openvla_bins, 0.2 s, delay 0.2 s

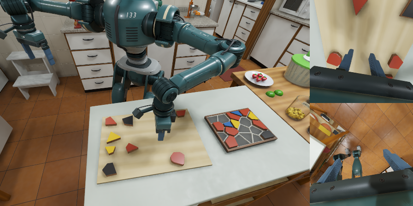R -511 -198 691, -5 72 69, -93 -29 24, 110. L 20 113 592, -4 72 70, -6 -70 71, 41. Base. Camera 1441, 5 -72 -69

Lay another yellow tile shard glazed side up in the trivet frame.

128 128 128 128 128 128 255 88 135 119 128 127 127 96 128 128 128
